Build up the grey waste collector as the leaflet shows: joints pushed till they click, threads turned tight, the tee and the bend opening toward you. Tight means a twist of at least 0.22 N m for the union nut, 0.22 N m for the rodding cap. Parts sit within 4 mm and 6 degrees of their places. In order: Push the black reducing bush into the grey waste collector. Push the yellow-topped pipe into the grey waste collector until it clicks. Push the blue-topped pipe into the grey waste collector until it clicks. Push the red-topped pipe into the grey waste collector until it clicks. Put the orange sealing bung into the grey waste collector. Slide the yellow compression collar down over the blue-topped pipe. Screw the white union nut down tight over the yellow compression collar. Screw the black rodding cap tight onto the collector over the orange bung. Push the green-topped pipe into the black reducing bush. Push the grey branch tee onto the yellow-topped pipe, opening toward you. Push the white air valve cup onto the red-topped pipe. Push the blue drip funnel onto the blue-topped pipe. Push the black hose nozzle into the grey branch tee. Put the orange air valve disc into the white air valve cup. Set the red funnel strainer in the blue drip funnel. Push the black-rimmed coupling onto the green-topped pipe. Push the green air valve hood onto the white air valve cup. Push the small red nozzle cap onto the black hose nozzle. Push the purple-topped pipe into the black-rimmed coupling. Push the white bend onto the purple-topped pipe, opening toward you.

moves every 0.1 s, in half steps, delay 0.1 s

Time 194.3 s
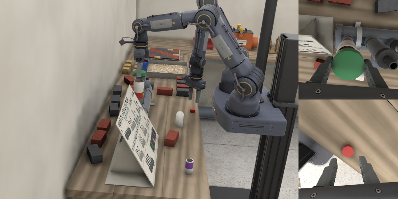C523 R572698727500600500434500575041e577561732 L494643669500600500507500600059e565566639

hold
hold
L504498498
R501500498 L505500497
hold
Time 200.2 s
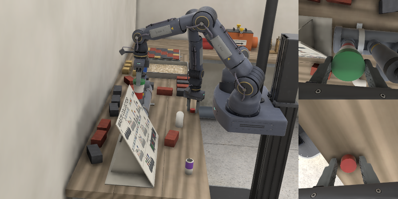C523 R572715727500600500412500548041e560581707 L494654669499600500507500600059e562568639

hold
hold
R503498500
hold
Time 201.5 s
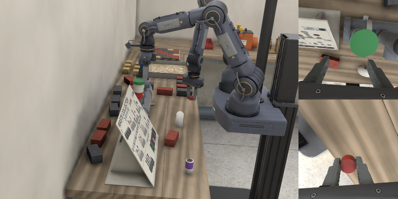C523 R567692725500600500415500553028e579560741 L504644659500600500507500600071e571560632

R428400463500520500500 L583534408
R419408458498522499500 L581540408498500499497
R412416455498524499500 L579544410
R406420455500524500500 L576546407500500500496
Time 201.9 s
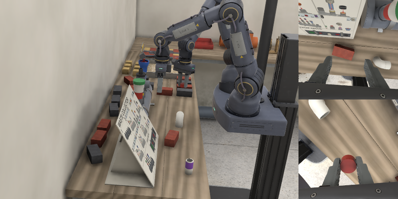C523 R551672718500600499424501565028e593555751 L521652639500600500507500600061e584554619

R406422455500524500500 L572548406
R405424454500524500500 L567548402500500500497
R406426455502524501500 L561550404
R404426455502524501500 L554552399498500499497
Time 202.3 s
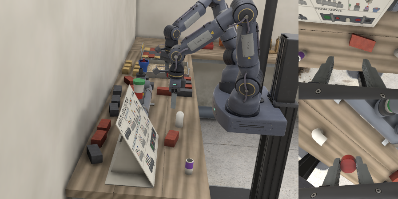C523 R531655708501600499436501577028e588556746 L536662619499600500507500600054e594553610

R404426455500524500500 L548554393
R405430456499522502500 L542554395500500500497
R401432455499518502500 L536558393
R408442456500514503500 L530560393
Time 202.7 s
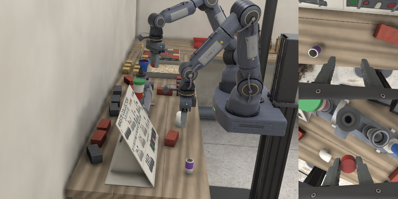C523 R510640698501600500450501587028e578561737 L545674597500600501507499600048e595554604

R427468465502510501500 L525562396
R450490478502508501500 L522564405497500500496
R474500490 L519566426
R493500499499500502500 L514556454
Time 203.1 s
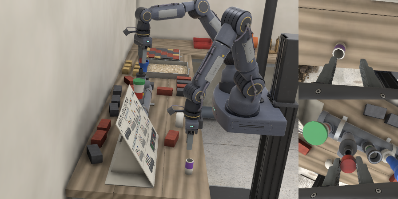C523 R496634691501600500456500590028e567569727 L550688576500600500507500600044e586560597

L507528480
hold
L502498501
hold
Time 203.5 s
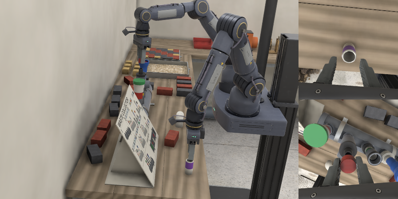C523 R496634691500600500456500590028e566570727 L551694571500600500507500600044e581565592

hold
hold
R502498504 L500496506
hold
hold
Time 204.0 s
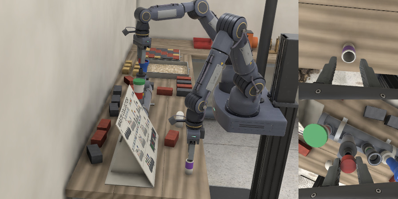C523 R496634691500600500456500590028e566570727 L551694572500600500507500600044e581565592

R503498503 L502498501
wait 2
R504512501 L502512501
R506528500 L502530501
R504534498 L502544501
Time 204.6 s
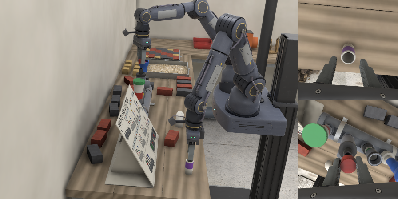C523 R496636691500600500456500590028e566570727 L551696572500600500507500600044e580566592

R503530500 L502548501
R503524503 L502544501
R503520503 L502538501
R503518503 L502524501
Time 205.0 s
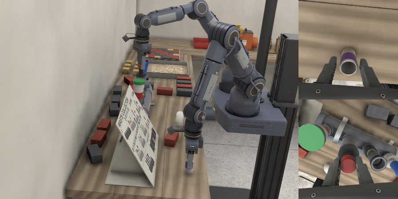C523 R496642691500600500456500590028e565571727 L551706572500600500507500600044e574573588

R503520503
R504524501 L502500501
R504526501
R503532503
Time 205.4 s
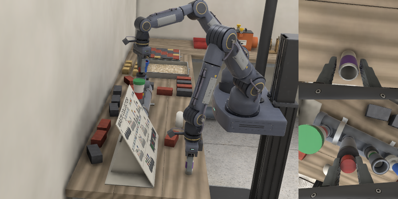C523 R496645691500600500456500590028e565571727 L551708572500600500507500600044e572575587

R503540503
R504542501
hold
R504524501
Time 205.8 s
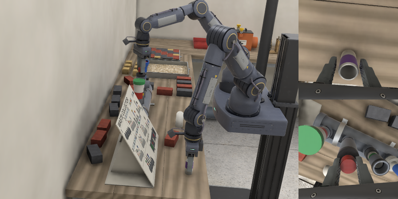C523 R496646691498600499456500590028e564571727 L551708572500600500507500600044e571575587

R504500501501500496512 L499498502500500500460
R506490502 L502496501500500500460
L503496503500500500460
L504496501500500500460
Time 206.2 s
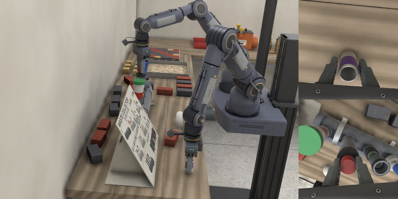C523 R496646691500600500456500590028e564572727 L551708572500600500507500600033e572575587

hold
hold
hold
hold
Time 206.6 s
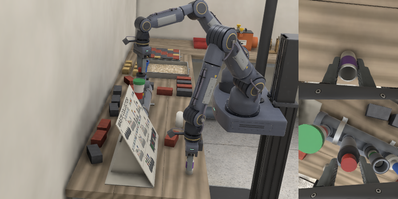C523 R496645691500600500456500590041e565571727 L551708572500600500507500600031e572575587

hold
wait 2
R504468501500498500500 L502468501
R513440501500494500500 L502434504
R544444496499486502500 L501402511
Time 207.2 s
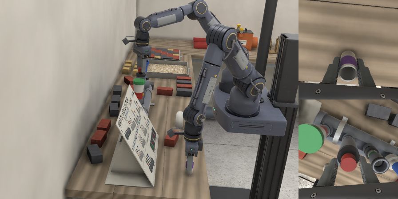C523 R496643691501600500456500590041e565571727 L551706572500600500507500600031e573574588

R575478491500478500503 L497388521
R598512485500470500500 L488382538
R611540483500464500505 L480386557
R612560484500458500500 L475402574
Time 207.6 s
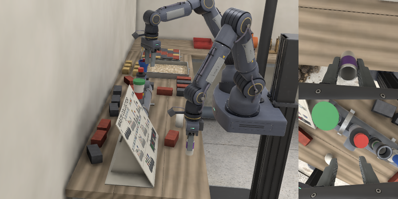C523 R510638689500600500443500582041e574563731 L549684576500600500507500600031e588560597

R608570483500454500500 L470414588
R602578484500450500500 L464426601
R595586483498450499504 L461436607
R581598481498452499500 L459446613
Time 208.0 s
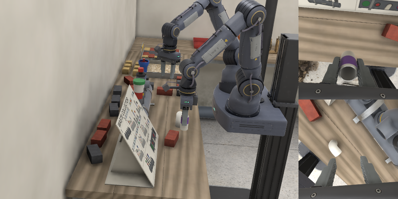C523 R532652685499600500419500559046e582558735 L543665593500600500507500600031e600553603

R561604482500456500500 L459456613
R547614483500458500500 L458458615
R533616487500464500500 L461460614
R522608493500472500500 L459460616
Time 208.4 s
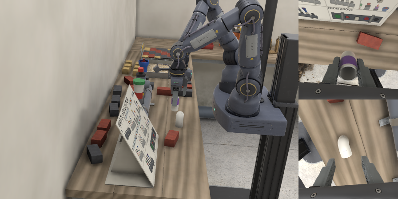C523 R546674681500600500404500529050e576562730 L534655617500600499507501600031e598553607

R513588498500480500503 L461460614
R506550500500488500500 L461458614
R503518500 L459458616
L458458617
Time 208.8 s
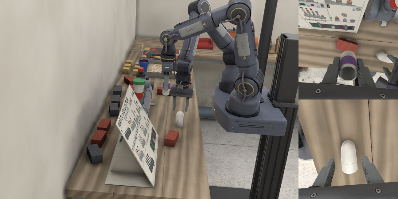C523 R549693680500600500401500513053e567570721 L524646641500600499507500600031e590553615

L459458616
L459458616e455516572
L459460616
R502498501 L459460616
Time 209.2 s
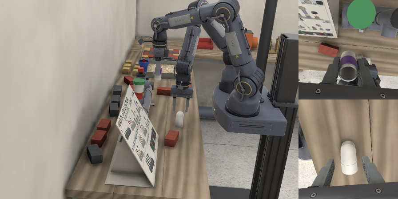C523 R549693680500600500401500513053e567570721 L515638666500600500507500600031e580556628

L459462613
L458468617
L459480616
L459500613
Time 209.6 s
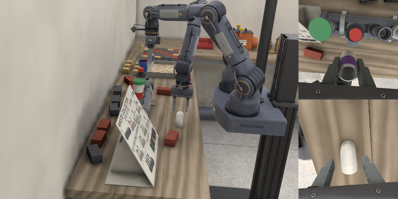C523 R549693680500600500401500513053e567570721 L506630690501600499507501600031e569563646

L461524604
L472552577
L486566543
L494544513
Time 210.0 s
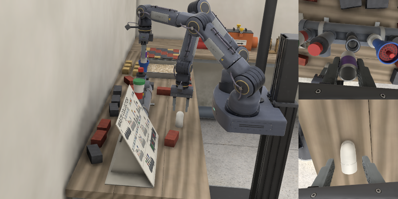C523 R549693680500600500401500513053e567570721 L498635712501600499507501600031e560579664

L499516502
hold
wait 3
R501500498 L503498497
L504498495
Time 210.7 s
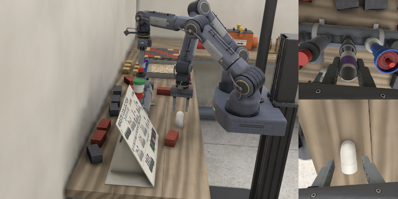C523 R549693680500600500401500513053e567570721 L497641714500600500507500600031e559581665

R500498497
R501498498
hold
R503504500 L503502500
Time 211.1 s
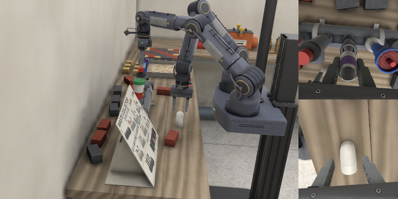C523 R549693680500600500401500513053e567570721 L497641713500600500507500600031e559581665

R504526498 L503516500
R504550498 L502532501
R503564500 L502536501
R501564498 L503530500
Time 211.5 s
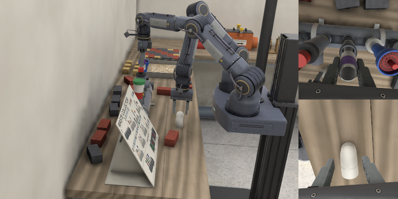C523 R549699680500600500401500513053e564573717 L497645714500600500507500600031e558581665

R503560500 L503528500
R503550500 L501528498
R503530500 L501526498
L503522500
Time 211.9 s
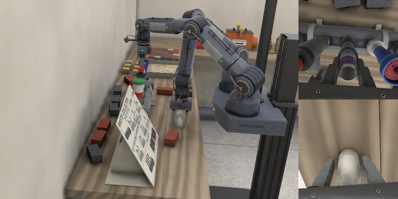C523 R549712680500600500401500513053e559581710 L497651714500600500507500600031e558582665

L503522500
L503526500
R500500500 L503536500
L503544500
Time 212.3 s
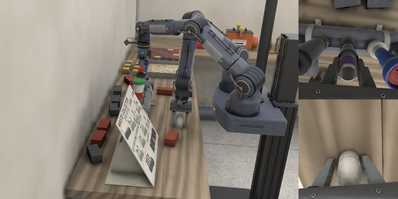C523 R549713680500600500401500513053e559582708 L497654714499600500507500600031e557582665

L501544498
L503538500
L504516498
R500498500500500500460 L504496498500500497513
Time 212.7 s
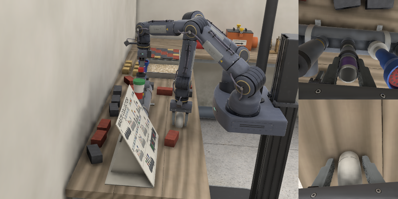C523 R549713680500600500401500513053e559583709 L497655714499600500507500600031e557583665

R502496501500500500460 L504492498
R503496500500500500460
hold
hold
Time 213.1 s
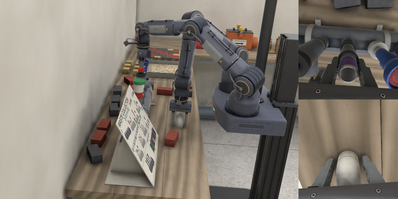C523 R549713680500600500401500513053e559582709 L497654714500600500507500600042e557582665

hold
hold
hold
R503500500500500500460
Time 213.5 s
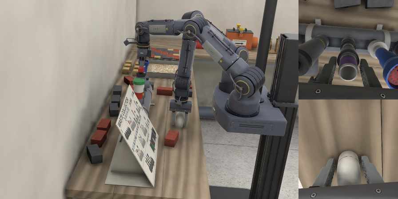C523 R549713680500600500401500513043e559582709 L497654714500600500507500600044e557582665

R503500500500500500490
R503500500500500500490
R503500500500500500490
hold
hold
R500500500
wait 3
L503470500
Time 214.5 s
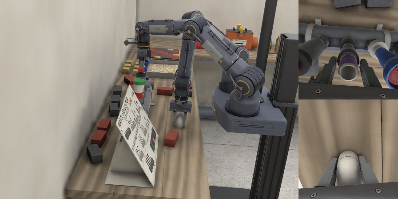C523 R549713680501600500401501513039e559582709 L497654714500600500507500600044e557582665

L504438498500500500503
L506414487
L512410468500500500507
L521424433
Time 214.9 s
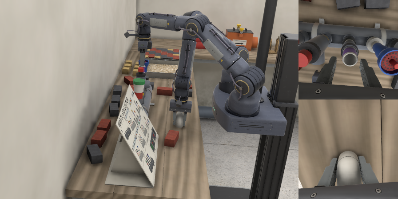C523 R549713680500600500401500513039e559582709 L498641712500600500507500600047e559580664

L533450402500500500505
L542476385
L552492386500500500506
L565498390
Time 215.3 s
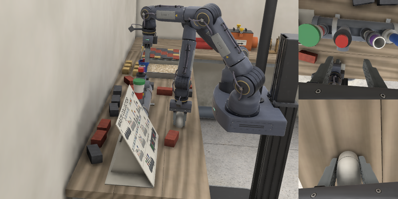C523 R549713680500600500401501513039e559582709 L505632692500600501507499600062e567566649

L577498400498500499506
L588498407
L592498411498500499506
L597498415
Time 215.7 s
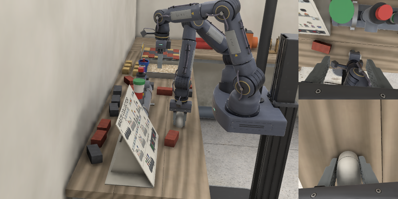C523 R549713680500600500401500513039e559582709 L521632671500600501507499600074e582554630

R503494500 L601500418498500499504
R503470500 L604504421
R502440501499502502500 L599510427
R495408506499516502500 L578524441
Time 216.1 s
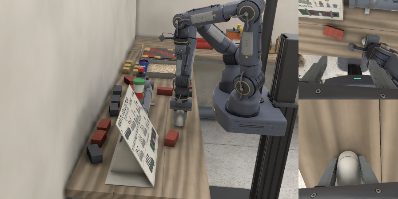C523 R549709679500600500401500513039e560581710 L542632653500600500507500600078e602550612

R489386509500530500500 L558532458
R477378517501544498500 L531524480
R466378523501552498500 L512508492
R457386531500556500500
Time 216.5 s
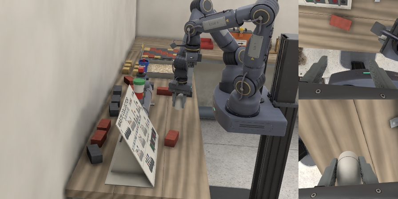C523 R545685682500600500407500537039e569567723 L552638645500600500507500600078e612552604

R444390539500562500500 L502498501
R436398545500568500500
R431406548500568500500
R425414552500566500500
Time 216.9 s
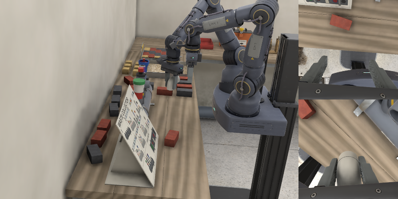C523 R533663690500600500434500575039e580560733 L552638645500600500507500600078e612552604

R420420555500564500500
R417424558500562500500
R414426558500560500500
R414430558502554501500
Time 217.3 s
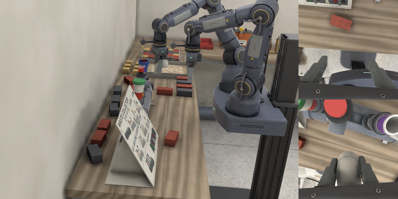C523 R515646702500600499475501597039e581559736 L552638645500600500507500600078e612552604

R419438556502546501500
R432462547502534501500
R451486534500522500500
R474498517
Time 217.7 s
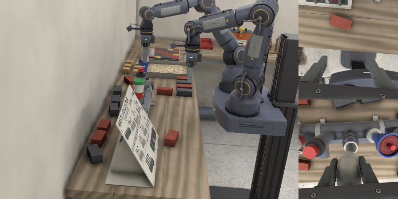C523 R499635712500600500505500600039e574563735 L552638645500600500507500600078e612552604

hold
hold
R503498500
hold
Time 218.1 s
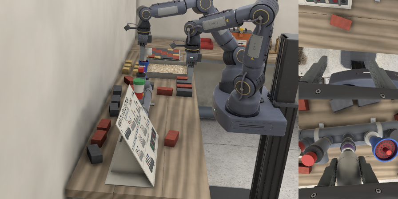C523 R497635714500600500507500600039e572565735 L552638645500600500507500600078e613552603

hold
L502500501
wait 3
R503516500
R504534498
R504538498500502500500
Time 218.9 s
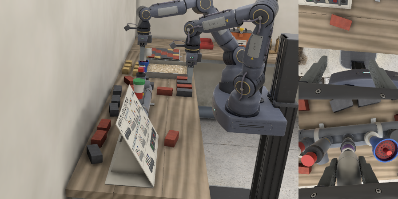C523 R497637714500600500507500600039e572565735 L552638645500600500507500600078e612552604

R503530500
R503528500
R503530500
R503526500
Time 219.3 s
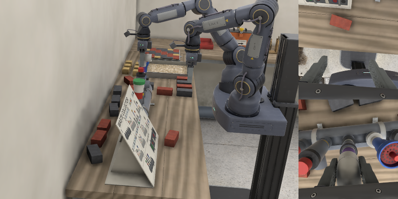C523 R497644713500600500508500600039e570566735 L552638645500600500507500600078e612552604

R503526500
R503530500
R503536500
R503544500
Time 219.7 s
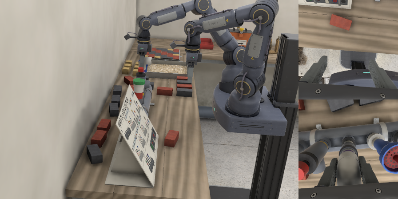C523 R497648713499600500508500600039e570567735 L552638645500600500507500600078e612551604

R503542500
R503542500
R504536501
R503512500
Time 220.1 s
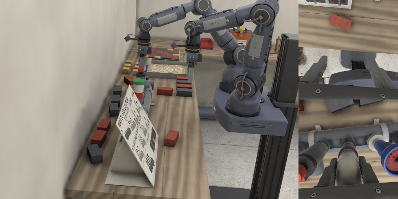C523 R497650714499600500508500600040e569567734 L553638645500600500507500600078e612551604

R503494500500500497513 L499498502
R504488498
hold
hold
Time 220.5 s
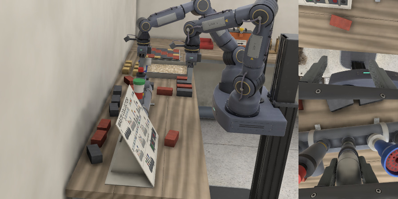C523 R497650713500600500508500600041e569567734 L552638646500600500507500600078e612552604

hold
hold
hold
hold
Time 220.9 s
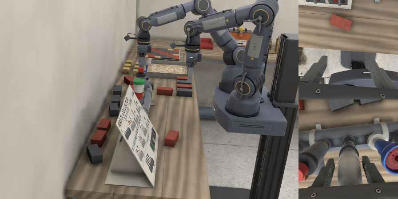C523 R497649713500600500508500600052e569567734 L552638646500600500507500600078e612552604

hold
R503498503
hold
R503500503
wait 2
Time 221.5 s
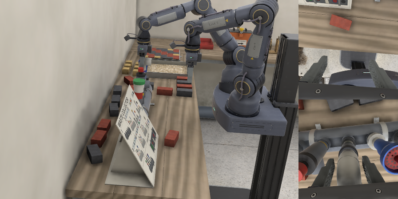C523 R497649714500600500508500600052e569567735 L552638646500600500507500600078e612552604

R503470500
R504442501
R513434501
R528444498500500500505
